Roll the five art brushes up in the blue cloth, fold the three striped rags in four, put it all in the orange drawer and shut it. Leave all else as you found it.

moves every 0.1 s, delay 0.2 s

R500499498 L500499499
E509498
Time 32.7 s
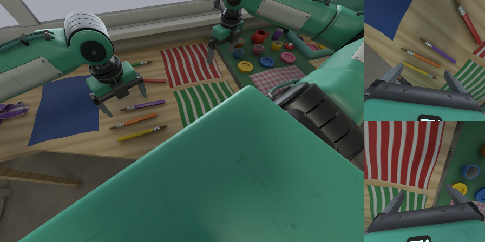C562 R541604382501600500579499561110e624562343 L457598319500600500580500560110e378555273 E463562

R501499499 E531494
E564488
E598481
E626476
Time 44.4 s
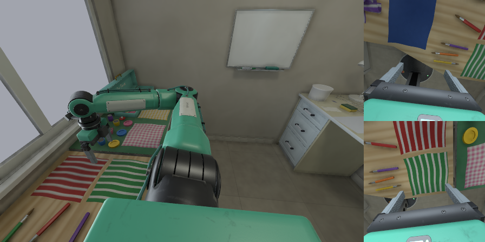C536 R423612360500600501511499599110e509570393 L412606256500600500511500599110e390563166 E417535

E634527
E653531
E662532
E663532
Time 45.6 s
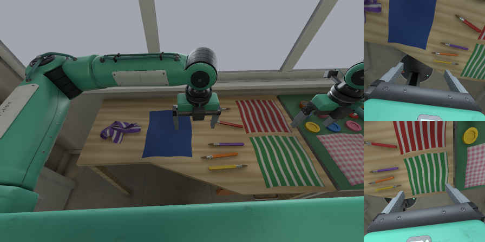C552 R619607328501600500600499503110e662565248 L514601326500600500600500502110e423558336 E499552

hold
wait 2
R494501499500497500495 L494500499500500500495
R488504501500493500489 L489502499500500500490
R483507503500490500500 L484504500
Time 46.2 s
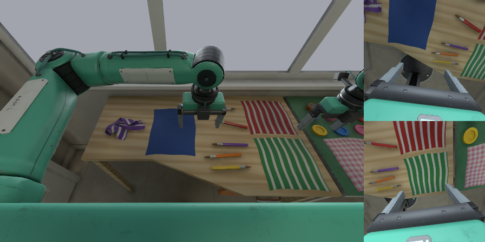C552 R619607327501600500600499503108e662567246 L514601326499600500600501501106e423558337 E500552

R481507504500488500495e494525517 L482504500500500500495
R478508505500487500500e495518517 L479505500
R476509505500486500494e494513520 L476505499500500500495
R474511505500484500500e494512520 L473506500
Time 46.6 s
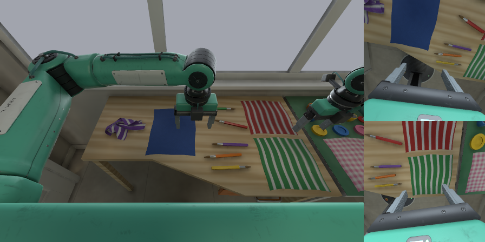C552 R613610329500600500599500516094e660577253 L509603326500600500600500501095e416559335 E500552

R474512506501483500495e491515522 L471507500500500500495
R472513506501482500500e490518522 L469508500
R471514506500482500494e490515523 L468508500500500500495
R471515506500482500500e489516523 L467508500
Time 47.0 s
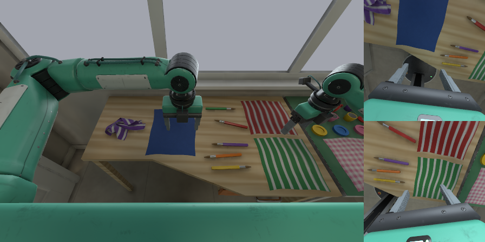C552 R602616332500600500591500542083e657583261 L496606327500600500600500501085e404561332 E500552

R471516507500481500495e487518524 L465508500500500500495
R471516507500481500500e489512523 L464509500
R472515507500481500494e488510523 L463509500500500500495
R473516506501482500500 L463509500
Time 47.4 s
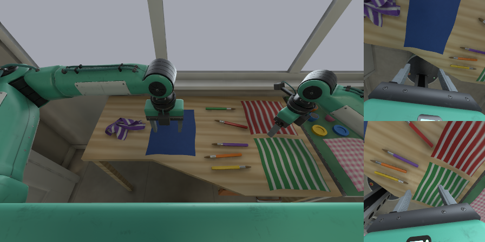C552 R591622334500600500579500562072e653588270 L484609327500600500600500501075e390563325 E500552

R473517505500482500495 L463509500500499500495
R475516505500482500500 L463509500
R476516505500483500494 L463509500500500500495
R478516504501485500500 L464509500
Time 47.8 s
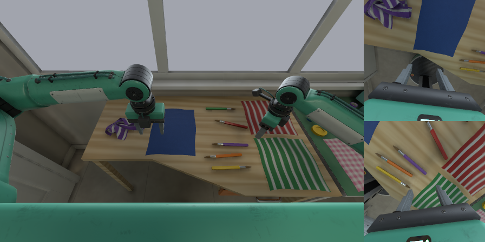C552 R581629337500600500560500580061e647594278 L469614327500600500600500501065e376566315 E500552

R481516504501486500495 L465509500500500500495
R484515503500487500500 L466509500
R487514502500488500500 L467508500501500500495
R489515502500489500500 L469507500e479498473
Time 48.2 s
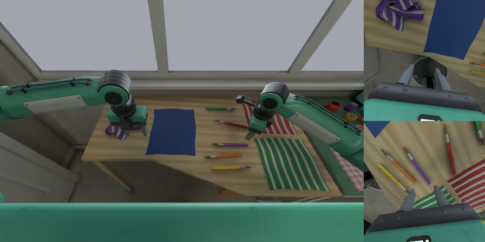C552 R572637339500600500539500592050e642599283 L453618328500600500600500501055e363567303 E500552

R491515501500490500497 L471507500500500500495e483496476
R492517501500491500500 L473507500
R492518501501491500500 L476506500500500501495
R492519501500491500500 L478505500
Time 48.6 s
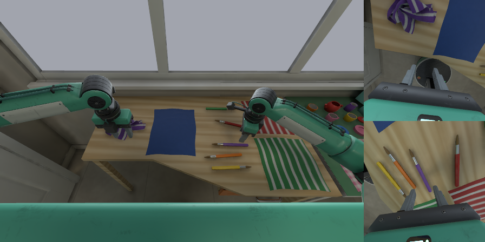C552 R568644340500600500525500597047e640602285 L440622328501600500600499501045e355566292 E500552

R493518501500491500500 L481504500500500500495
R493518500500491500500 L484504500
R494516500500492500496 L488503499500500500495
R495514500500494500500 L492501499
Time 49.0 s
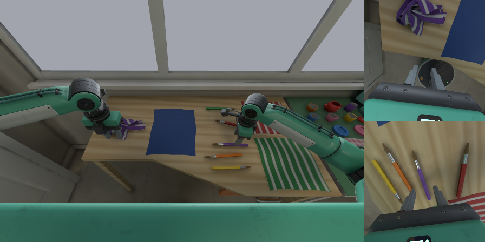C552 R565651341500600500513500599047e637605286 L433624328500600500600500501035e351566284 E500552

R496512500501495500500 L495500500
R497508500501496500500
R498505500 L499500499
R499502500500499500500
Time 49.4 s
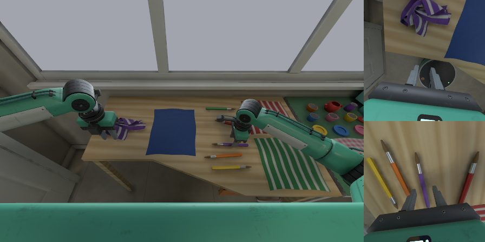C552 R563657341500600500504500600043e636607286 L430625328500600500600500501030e349566282 E500552

R500500499
hold
hold
hold
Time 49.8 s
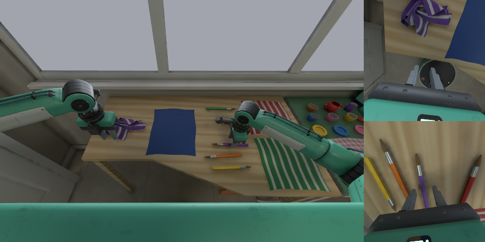C552 R562658341500600500503500600043e636608286 L430625328500600500600500501030e349566282 E500552

hold
L501498499
L501498498
R501499498
hold
R500499499
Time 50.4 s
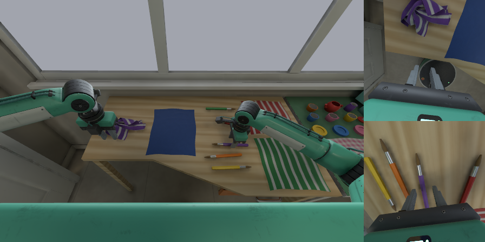C552 R562658341500600500503500600043e636608286 L430624328500600500600500501030e349566282 E500552

hold
R500500499
R500502498
R500504498
R500505499
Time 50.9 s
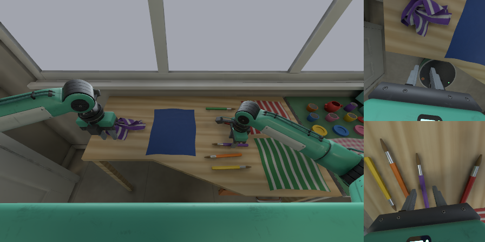C552 R562658341500600500503500600043e636608286 L430624328500600500600500501030e349566282 E500552

R500505499
R500505499
R500504499
R500504499
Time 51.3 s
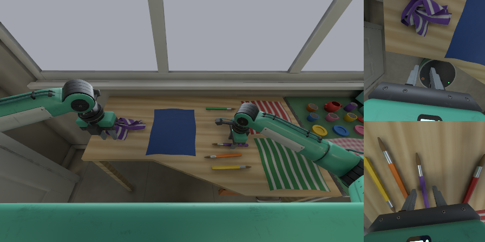C552 R562661341500600500503500600043e636608285 L430624328500600500600500501030e349566282 E500552

R500503499
R500502499
R501501500
R501501500
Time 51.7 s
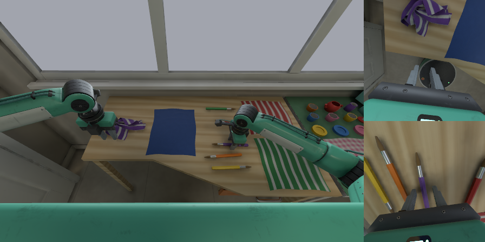C552 R562662341500600500503500600043e635609285 L430624328500600500600500501030e349566282 E500552

R501501499
R500501499
R500501499
R500501500
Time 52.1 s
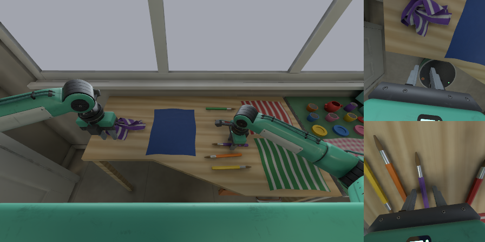C552 R562663341500600500503500600043e635609285 L430624328500600500600500501030e349566282 E500552

R500501499
R500501499
R500501499
hold
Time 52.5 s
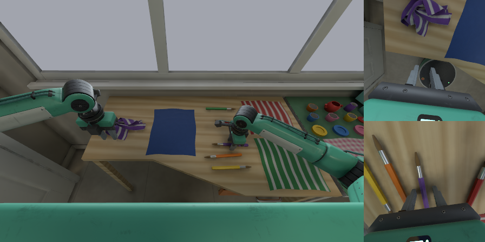C552 R562664341500600500503500600043e635609285 L430624328500600500600500501030e349566282 E500552

R500501499
R501501499
R501502499
hold
